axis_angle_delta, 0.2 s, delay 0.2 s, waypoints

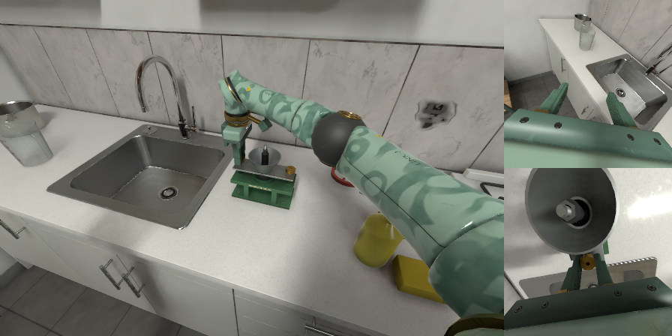R 643 -262 1006, 0 -1 -100, -72 70 -1, 24. L 545 287 1170, 86 7 -50, 9 -100 1, 72. Base. Head -28 38. Camera 138 -40 1400, 70 -36 -62, -46 -89 0

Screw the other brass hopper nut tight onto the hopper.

right position: 0.0 0.0 -0.1; rotation: 0.00 -0.02 -1.00 42.8; gripper: 1.5
left position: 0.0 0.0 0.0
base: 0.0 0.0 0.0
